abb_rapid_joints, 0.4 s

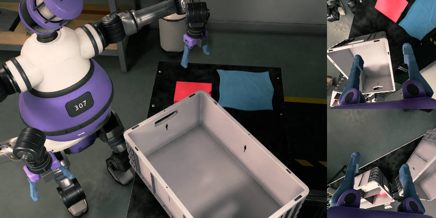R joints 95 40 -67 87 92 -116 48, 521 -260 402, 0 0 -100, 0 100 0, 100. L joints 103 80 -74 111 104 -116 35, 368 435 402, 0 0 -100, 0 100 0, 100. Torso joints 206. Camera 1204 -295 1396, -54 36 -76, 61 79 -5
T_ROB_R: MoveAbsJ [94.5,40.3,-67.2,86.6,92.2,-115.8,47.7], vmax, fine, tool0;
T_ROB_R: g_MoveTo 100.0;
T_ROB_L: MoveAbsJ [103.4,80.0,-74.0,111.2,103.8,-116.1,34.7], vmax, fine, tool0;
T_ROB_L: g_MoveTo 100.0;
Set_torso [205.5];

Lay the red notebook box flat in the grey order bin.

T_ROB_R: MoveAbsJ [94.1,40.5,-67.3,87.1,92.1,-115.5,47.7], vmax, fine, tool0;
T_ROB_L: MoveAbsJ [103.6,80.4,-74.8,111.5,103.6,-115.5,34.6], vmax, fine, tool0;
Set_torso [243.6];
